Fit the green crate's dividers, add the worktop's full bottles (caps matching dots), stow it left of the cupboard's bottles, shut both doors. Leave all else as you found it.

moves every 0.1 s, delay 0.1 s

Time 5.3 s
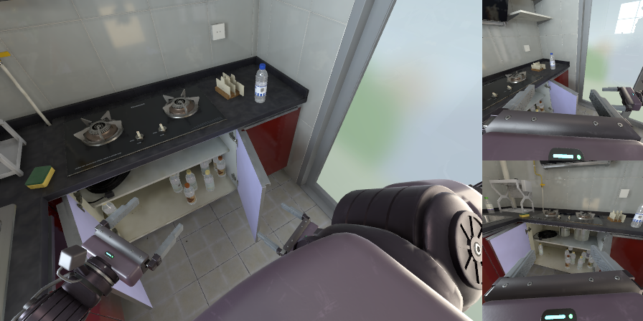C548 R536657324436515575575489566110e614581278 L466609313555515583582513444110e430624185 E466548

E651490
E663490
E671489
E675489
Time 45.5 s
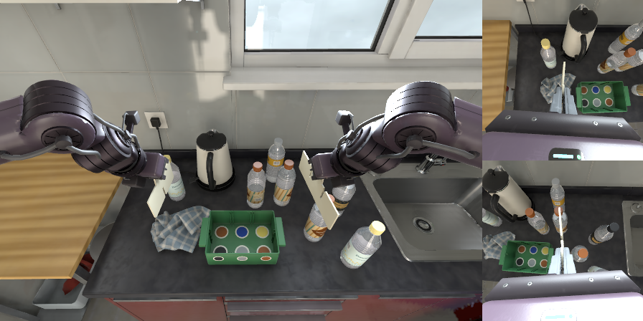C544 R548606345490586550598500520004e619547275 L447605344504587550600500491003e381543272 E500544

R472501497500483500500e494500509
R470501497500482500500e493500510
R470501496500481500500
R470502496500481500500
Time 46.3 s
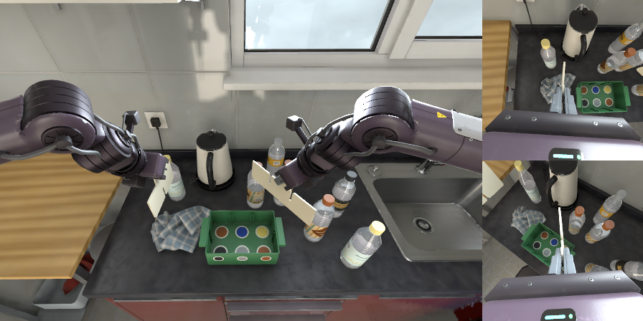C544 R522610343465586537572500569004e613548284 L447605344504587550600500491003e381543272 E500544

R478516495500481500500
R480519496500482500500
R480521496500482500500
R481522496500482500500
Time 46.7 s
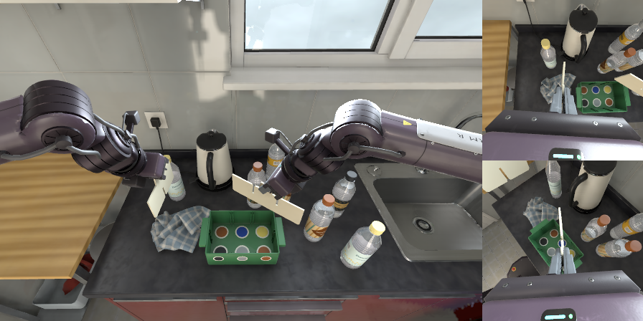C544 R513618341456586525549500587004e608552289 L447605344504587550600500491003e381543272 E500544

R482523496500482500500
R483522495500482501500e486506512
R483522495500482501500
R485522495500482500500
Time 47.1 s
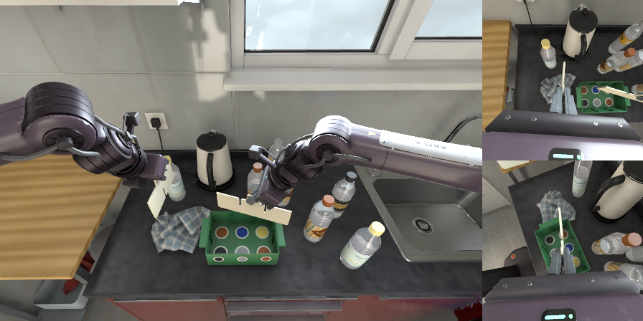C544 R504630340450586512523500597004e602556294 L447607344504587550600500491003e381544272 E500544

R487521495500482500500
R488518497501486500500
R491518497500490500500
R494516498500495500500
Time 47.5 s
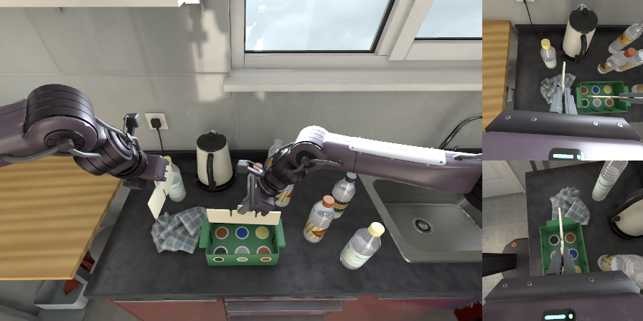C544 R499639338449586500500500600004e595559298 L447607344504587550600500491003e381544271 E500544

R498512498
R500506498
hold
hold
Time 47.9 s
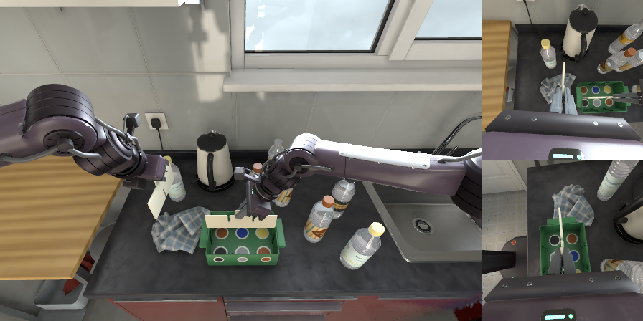C544 R498643338449586500500500600004e594561299 L447607344505587550600500491003e381544271 E500544

hold
hold
hold
R502498500
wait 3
R502506498
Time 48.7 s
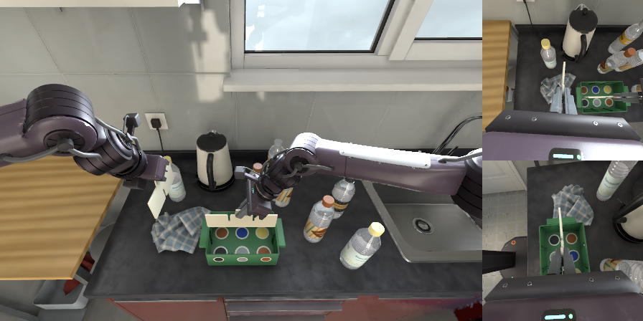C544 R498643339449586500500500600004e594561299 L447607344505587550600500491003e381544271 E500544

R503512498500499500500
R503514498
R502513498
R501512498
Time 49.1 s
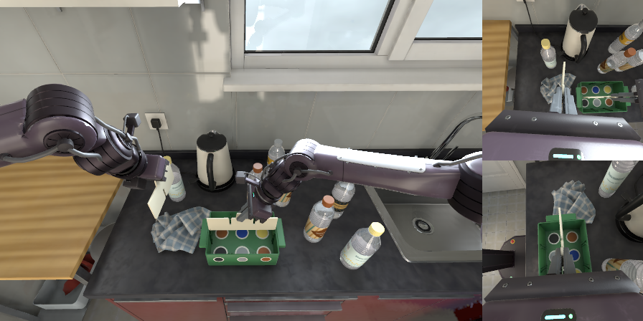C544 R499649338449586499499500600004e594564299 L447607344505587550600500491003e381544271 E500544

R501511499
R501511499
R501511498
R500513499
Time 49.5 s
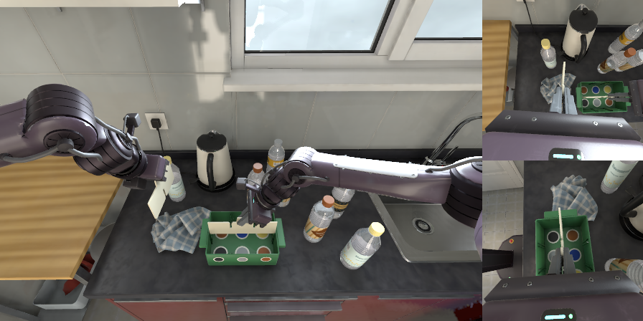C544 R499654338449586499499500600004e593565299 L447607344505587550600500491003e381544271 E500544

R500516499
R501519499
R501520499
R501520499
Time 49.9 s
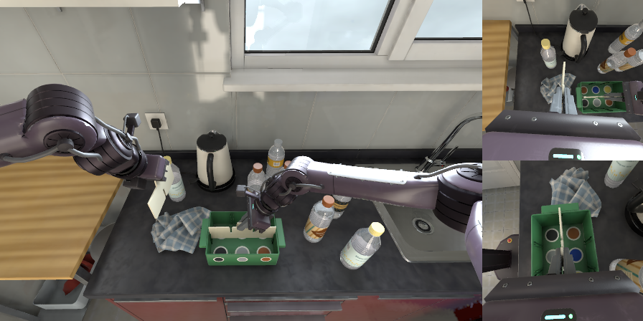C544 R499663338449586499499500600004e590570299 L447607344505587550600500491003e381544271 E500544

R501519499
R501515499
R501510499
hold
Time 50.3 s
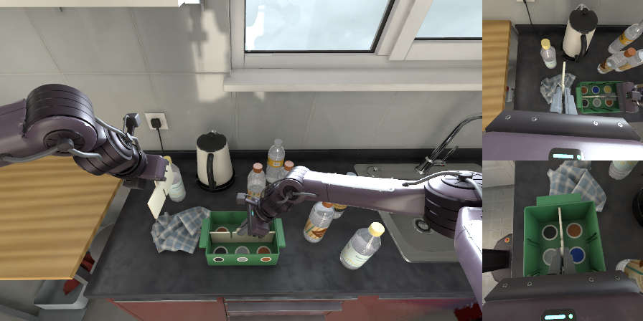C544 R499670338449586499499500600004e589574299 L447607344505587550600500491003e381544271 E500544

R501500499
hold
R501500499
hold
hold
R501500499500500500517
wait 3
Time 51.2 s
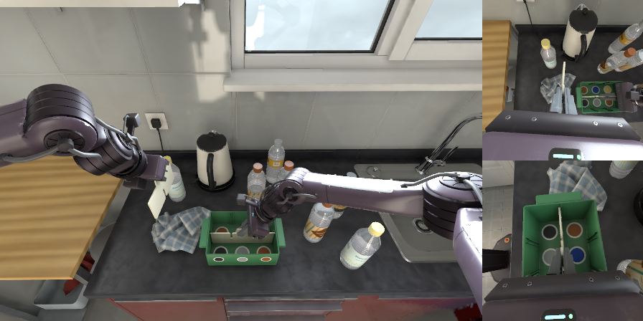C544 R500670338449586499499500600008e589574299 L447607344505587550600500491003e382544272 E500544

hold
hold
R500490499
R500475499
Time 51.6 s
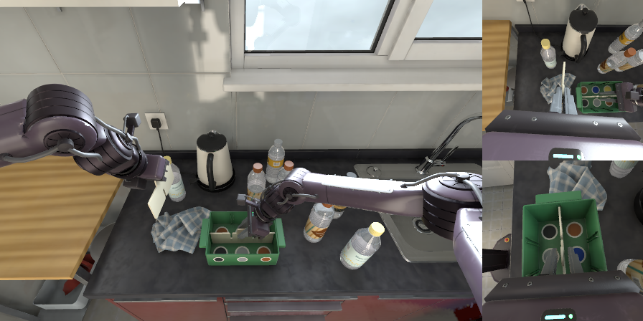C544 R500670338449586499499500600021e589573299 L447607344505587550600500491003e381544271 E500544

R504466499500503500530
R511466499500508499500
R514473500499512499500
R515482500499515500500
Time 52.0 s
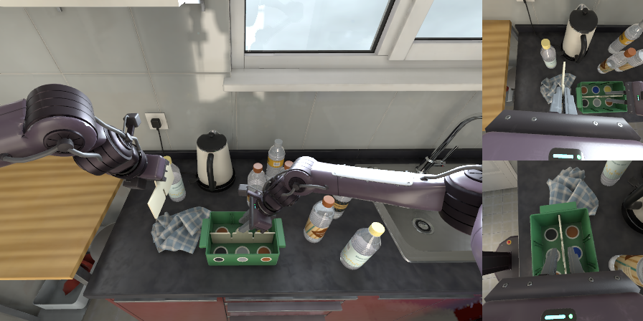C544 R502656339450587504507500600033e596567297 L447607344505587550600500491003e381544271 E500544

R517487501499518500500
R519487501499518499500
R520486501499518499500
R521486500499518499500
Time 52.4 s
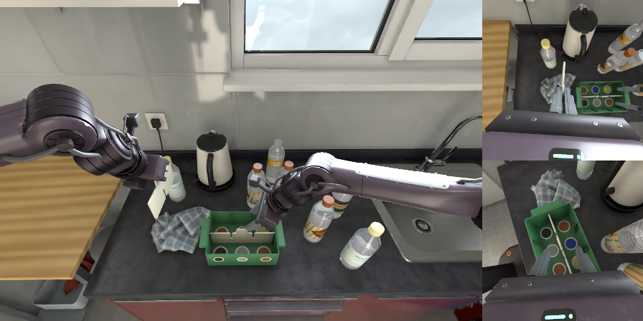C544 R510650339453587515534501594051e604566291 L447607344505587550600500491003e381544271 E500544

R521486500499518499500
R521485501500518499500
R522486500499518499500 L508504498
R521485500499518499500e507492493 L520514497500499500500
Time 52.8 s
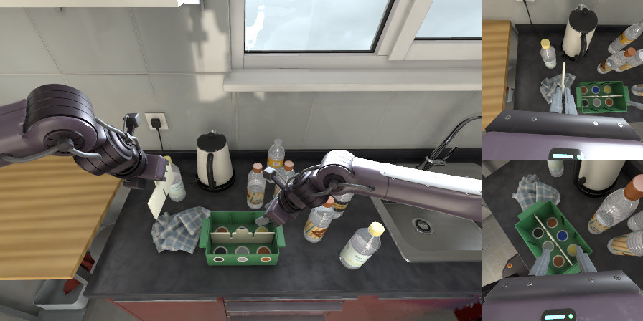C544 R519644340461588527559502581051e611564286 L448607344505587550600500491003e382544273 E500544

R522486500499518499500e508490493 L532523496500497500500
R522486500499518499500 L540528496500497500500
R522486500499518499500 L544530495500497500500
R522485500499518498500 L545531494501497500500e540506537
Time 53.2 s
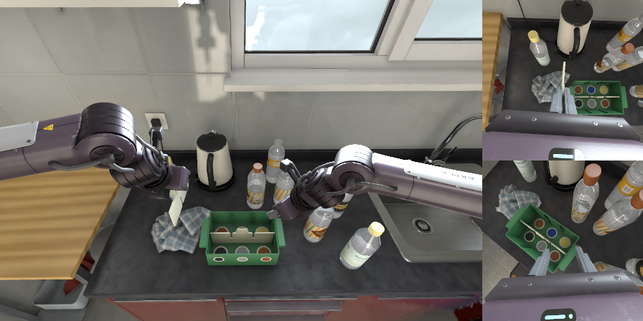C544 R529637341471589535579502561051e614560282 L462618343503587550600500494003e394545288 E500544

R522485500499518498500 L544531494501497500500e547500535
R521486499499518499500 L543530494500497500500e550501531
R522487499499518499500 L539528495500497500500
R522488499499518499500 L533526495
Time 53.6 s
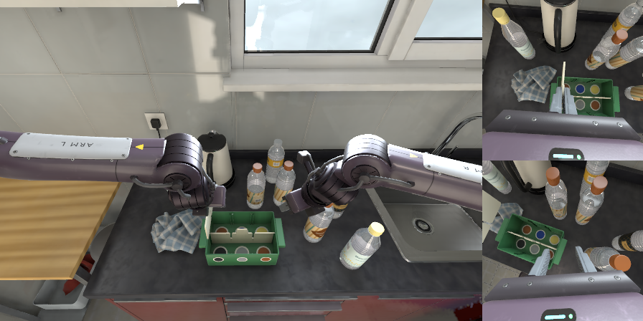C544 R539631341483590540593501536051e616557280 L482632341500587550600501499003e415547302 E500544

R524489499500516499500 L523522496500499499500
R528489498500513499500 L511516497
R526491497499509499500 L504509498
R519494498499506499500
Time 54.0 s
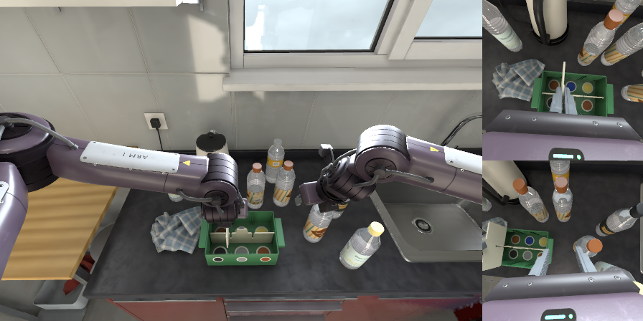C544 R550626341493590542599501514051e619555275 L491641340499587550600500501003e423552305 E500544

R511497499500503499500
hold
hold
hold
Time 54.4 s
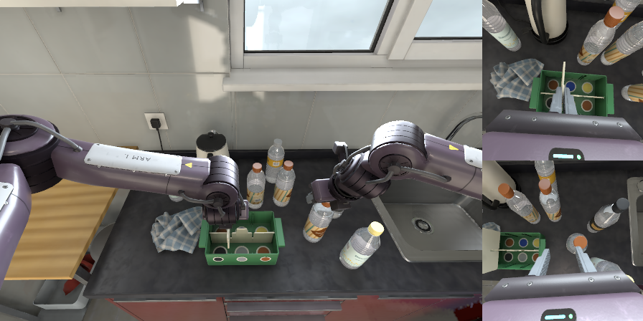C544 R555626341495591542599500511051e620555274 L491642340500587550600500501003e423552305 E500544

hold
hold
R498499498
hold
hold
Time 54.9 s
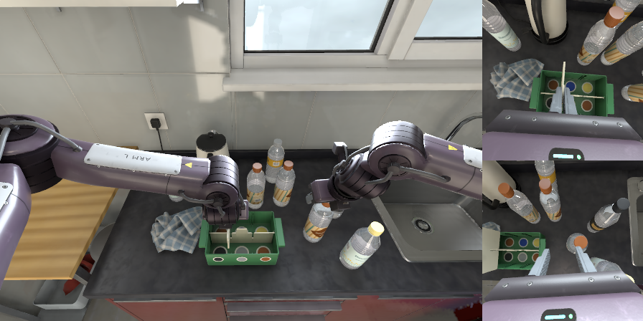C544 R554626340496591542599500511051e620555274 L491642340500587550600500501003e423552305 E500544

hold
L500506498
L501512498
L501513498
L500512499
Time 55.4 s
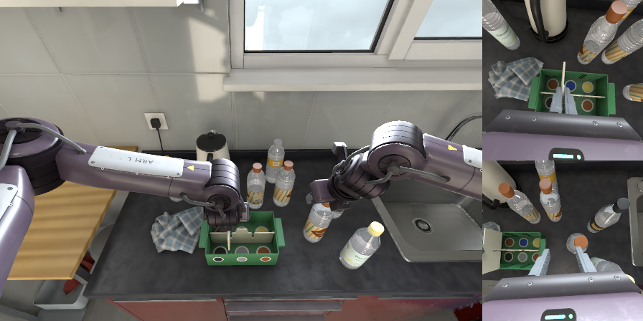C544 R554626340496591542599500511051e620555274 L491645340500587550600500501003e424555305 E500544

L500512498
L499511498
L499510499
L499511499
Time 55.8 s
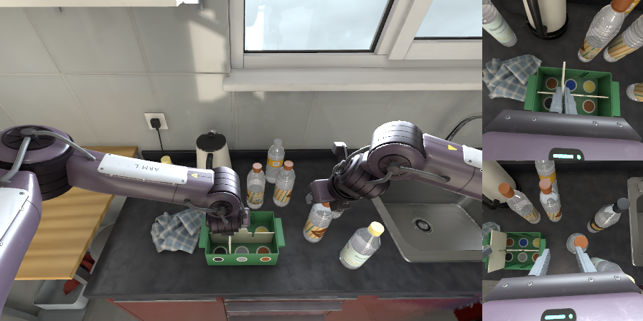C544 R554626340496591542599500511051e620555274 L492651339500587550600500501003e425558305 E500544

L499514499
L499516499
L499518499e505508500
L499519499e507507500
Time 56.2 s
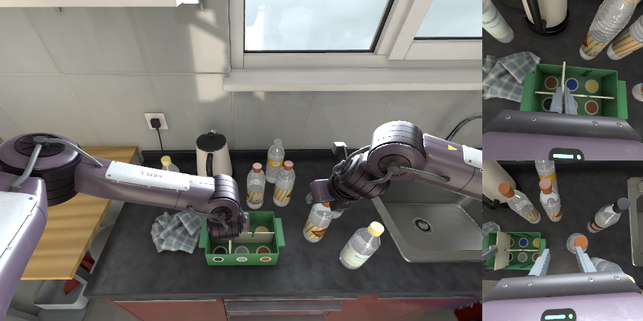C544 R554626340496591542599500511051e620555274 L492658340499587550600500501003e426561306 E500544

R499499499 L499520499e505509500
L499519498e505512498
L499515499
L499510499500500500500
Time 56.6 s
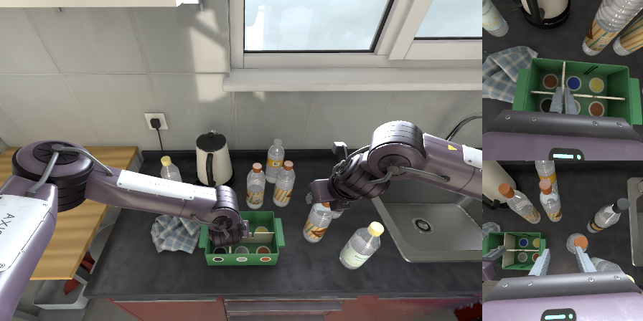C544 R554626340496591542599500511051e620555274 L492667339499587550600500501003e428566306 E500544

L499504499
hold
hold
L499499499
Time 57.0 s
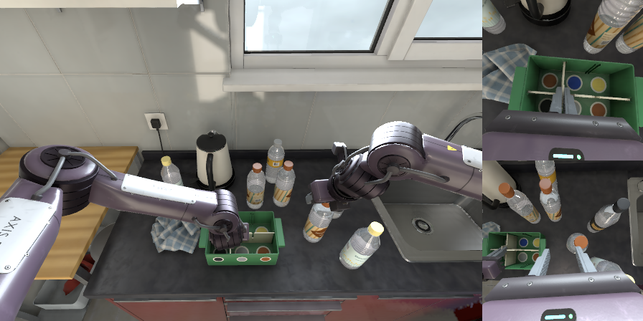C544 R554626341496591542599500511051e620555274 L492668340499587550600500501003e428566306 E500544

hold
hold
hold
L499500499500500500511
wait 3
